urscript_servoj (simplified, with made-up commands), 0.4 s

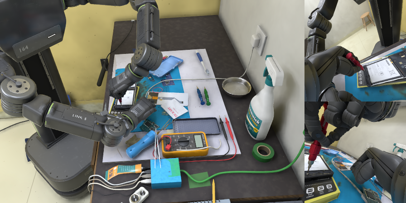R joints 72 4 -103 39 3 57 88, 554 129 38, -27 67 -69, 19 74 64, 0, tips 18 36 68, 15 37 103, 5 36 63, -8 34 55, -18 32 50. L joints 97 26 -113 77 143 -76 -87, 476 73 84, -15 6 -99, 59 81 -4, 0, tips 13 -33 104, 20 -51 106, 5 -41 101, -9 -36 47, -19 -35 43. Torso joints 609. Camera 1048 -332 707, -51 51 -69, 73 68 -5
right: servoj([1.2529, 0.0621, -1.7978, 0.6784, 0.0449, 0.9956, 1.5315])
right: rq_move(255)
right: set_thumb([0.018, 0.036, 0.068])
right: set_index([0.015, 0.037, 0.103])
right: set_middle([0.005, 0.036, 0.063])
right: set_ring([-0.008, 0.034, 0.055])
right: set_little([-0.018, 0.032, 0.050])
left: servoj([1.6971, 0.4556, -1.9734, 1.3420, 2.4945, -1.3247, -1.5233])
left: rq_move(254)
left: set_thumb([0.013, -0.033, 0.104])
left: set_index([0.020, -0.051, 0.106])
left: set_middle([0.005, -0.041, 0.101])
left: set_ring([-0.009, -0.036, 0.047])
left: set_little([-0.019, -0.035, 0.043])
set_torso([0.609])

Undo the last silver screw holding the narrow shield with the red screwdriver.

right: servoj([1.2527, 0.0615, -1.7978, 0.6773, 0.0449, 0.9962, 1.5316])
right: set_thumb([0.018, 0.037, 0.067])
right: set_index([0.015, 0.038, 0.104])
left: servoj([1.6933, 0.4656, -1.9748, 1.3506, 2.4937, -1.3054, -1.5076])
left: rq_move(255)
left: set_thumb([0.018, -0.049, 0.097])
left: set_index([0.017, -0.033, 0.098])
left: set_middle([0.005, -0.040, 0.100])
left: set_ring([-0.009, -0.037, 0.047])
left: set_little([-0.018, -0.035, 0.043])
